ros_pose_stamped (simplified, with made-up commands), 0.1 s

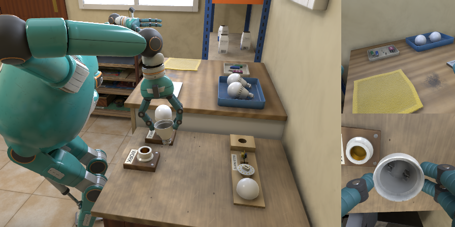R 358 -452 148, 13 -8 -99, 97 -21 15, 49, tips 0 -34 145, 12 33 146, -12 33 147. L 442 275 286, 75 -66 -7, -66 -73 -15, 126, tips 0 75 145, 12 -74 147, -12 -74 147. Base. Camera 235 -1091 538, 19 86 -48, 98 -22 0
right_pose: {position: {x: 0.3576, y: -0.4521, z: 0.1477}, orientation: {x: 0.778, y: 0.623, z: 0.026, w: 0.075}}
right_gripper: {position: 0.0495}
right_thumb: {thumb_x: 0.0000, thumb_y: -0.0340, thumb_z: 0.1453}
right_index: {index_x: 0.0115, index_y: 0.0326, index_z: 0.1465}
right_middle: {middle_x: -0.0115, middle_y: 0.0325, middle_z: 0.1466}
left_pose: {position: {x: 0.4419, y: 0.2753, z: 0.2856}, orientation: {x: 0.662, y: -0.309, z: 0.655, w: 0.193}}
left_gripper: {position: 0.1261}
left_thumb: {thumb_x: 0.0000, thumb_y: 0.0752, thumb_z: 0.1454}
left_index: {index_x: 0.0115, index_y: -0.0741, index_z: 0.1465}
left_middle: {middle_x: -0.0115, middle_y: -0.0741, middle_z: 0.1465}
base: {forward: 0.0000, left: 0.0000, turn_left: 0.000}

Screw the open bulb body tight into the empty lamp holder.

right_pose: {position: {x: 0.3116, y: -0.4586, z: 0.1445}, orientation: {x: 0.761, y: 0.649, z: 0.005, w: 0.004}}
right_gripper: {position: 0.0345}
right_thumb: {thumb_x: 0.0000, thumb_y: -0.0114, thumb_z: 0.1394}
right_index: {index_x: 0.0115, index_y: 0.0139, index_z: 0.1425}
right_middle: {middle_x: -0.0115, middle_y: 0.0139, middle_z: 0.1426}
left_pose: {position: {x: 0.4423, y: 0.2752, z: 0.2853}, orientation: {x: 0.663, y: -0.309, z: 0.654, w: 0.193}}
